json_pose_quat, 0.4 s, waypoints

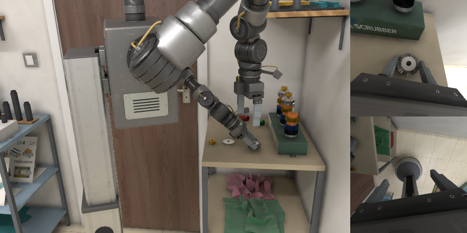R 377 -88 298, 0 0 -100, 0 -100 0, 110. L 555 225 33, 65 -36 -67, -48 -88 0, 55. Base. Camera -36 -998 670, 18 92 -35, 98 -20 -4
{"right": {"position": [0.377, -0.088, 0.298], "rotation": [0.000, 1.000, 0.000, 0.000], "gripper": 0.110}, "left": {"position": [0.555, 0.225, 0.033], "rotation": [0.101, 0.885, -0.225, 0.395], "gripper": 0.055}, "base": [0.000, 0.000, 0.000]}

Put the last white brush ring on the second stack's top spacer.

{"left": {"position": [0.595, 0.224, 0.176], "rotation": [0.095, 0.888, -0.211, 0.397], "gripper": 0.047}}
